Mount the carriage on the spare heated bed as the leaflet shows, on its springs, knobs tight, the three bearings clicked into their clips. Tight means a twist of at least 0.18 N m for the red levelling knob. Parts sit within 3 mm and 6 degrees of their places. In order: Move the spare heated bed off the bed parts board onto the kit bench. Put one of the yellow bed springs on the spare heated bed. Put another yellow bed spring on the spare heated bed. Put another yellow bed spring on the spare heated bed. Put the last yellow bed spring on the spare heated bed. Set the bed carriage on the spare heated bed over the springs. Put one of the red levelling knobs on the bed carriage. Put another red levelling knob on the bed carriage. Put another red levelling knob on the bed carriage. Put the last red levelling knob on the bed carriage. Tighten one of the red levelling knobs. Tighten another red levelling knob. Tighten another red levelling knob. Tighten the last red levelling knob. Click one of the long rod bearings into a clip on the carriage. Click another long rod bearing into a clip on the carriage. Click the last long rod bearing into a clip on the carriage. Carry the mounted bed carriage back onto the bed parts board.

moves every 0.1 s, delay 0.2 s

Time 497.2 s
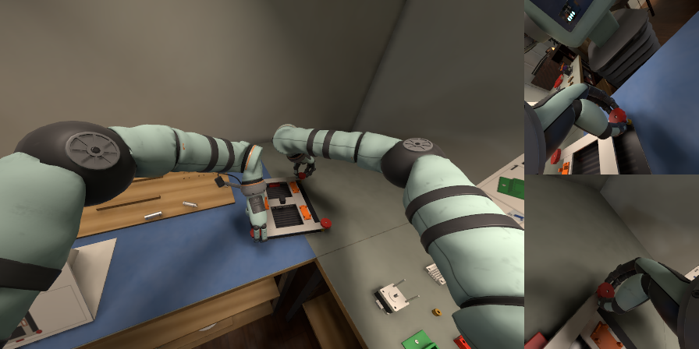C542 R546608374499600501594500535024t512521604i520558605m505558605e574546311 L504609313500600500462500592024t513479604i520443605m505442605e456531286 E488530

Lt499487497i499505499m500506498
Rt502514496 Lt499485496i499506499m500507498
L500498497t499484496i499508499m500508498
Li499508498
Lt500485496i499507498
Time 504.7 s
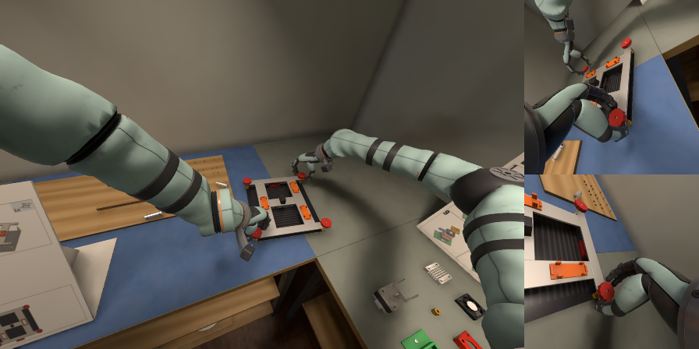C542 R546609374502600500420501560038t513514604i520564605m505565605e603553300 L504608313501600499442500418038t513486604i520435605m505435605e454503275 E488530

R497498498500467501500 L497500497500467502500e512510504
R498498497500483500500 L498500497500482501500
R499498497500495499500
hold
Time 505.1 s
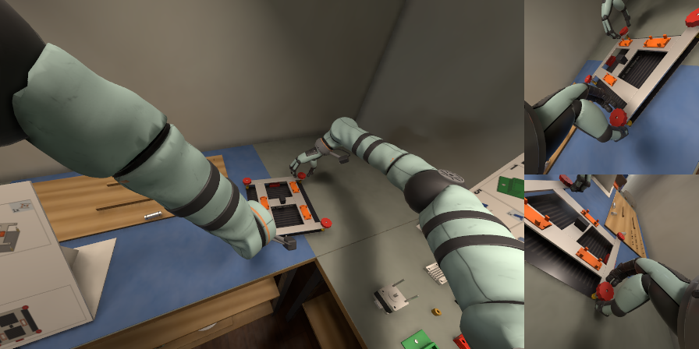C542 R546609374499600501400499497038t513514604i520564605m505565605e588559307 L504608313501600500506500400038t513486604i520435605m505435605e463505274 E488530

hold
R501497498t500504501i500497501m500496500 L501498499t500496500i500504500m500504500e497505504
R502497498i500496501m500495500e496506500 L501498498t500495500i500505500m500505500e494506506
R501498498500501500500t500505500i500495500m500495500e497508500 L500498498500501500500m500505500e492506506
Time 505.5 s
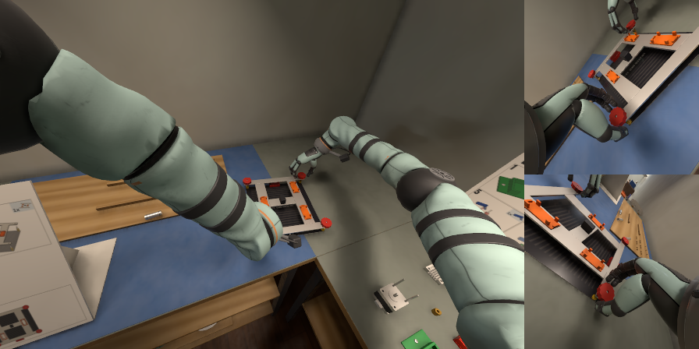C542 R546609374500600501400500493038t513514604i520564605m505565605e586559307 L504608313500600500511500401038t513486604i520435605m505435605e464505274 E488530

R500499498500502500500t500505500i500494500m500495500e498505500 L500499498500502500500t500496500i500504500m500505500e492506506
R499498498500503500500t500504499i499497499m500498499 L500499499500503500500t500497500i500504500m500501500e493506505
R500498498500506500500t500508498i499496499m500496498 L499498499500506500500t500499500i499500500m500501499
R500498498500512500500t501513496i499494498m500494497 L499499498500512500500t500494499i499502500m500503499
